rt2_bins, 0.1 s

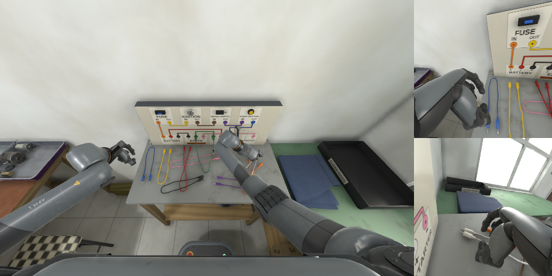R 578 -262 35, 26 -35 -90, -58 -80 14, 10, tips 17 28 107, 26 65 109, 6 44 75, -13 40 67. L 472 331 169, 12 -36 -92, -82 -56 11, 11, tips 17 -27 107, 26 -65 109, 6 -44 75, -13 -40 67. Base. Head 0 49. Camera 128 0 698, 66 0 -75, 0 -100 0

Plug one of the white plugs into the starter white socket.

0 129 125 125 128 128 128 231 128 129 127 128 127 128 128 128 128 128 128 128 128 128 128 128 128 128 226 128 128 128 128 128 128 128 128 128 128 128 128 128 128 128 128 128
